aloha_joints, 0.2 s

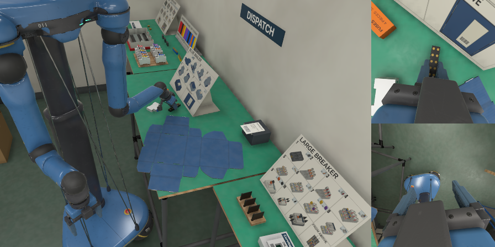R joints 4 1 112 0 -114 -4, 431 -239 120, 0 0 -100, 0 -100 0, 94. L joints 98 -11 101 3 -57 -6, 37 613 19, -3 53 -85, 100 5 0, 21. Torso joints 799. Base. Camera 1077 -450 1076, -51 59 -63, 73 68 4
[1.705, -0.199, 1.755, 0.053, -0.999, -0.103, 0.23, 0.067, 0.025, 1.956, 0.000, -1.981, -0.067, 1.00, 0.799, 0.000, 0.000, 0.000]

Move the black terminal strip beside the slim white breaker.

[1.707, -0.201, 1.754, 0.055, -0.996, -0.105, 0.43, 0.067, 0.025, 1.957, 0.000, -1.982, -0.067, 1.00, 0.799, 0.000, 0.000, 0.000]
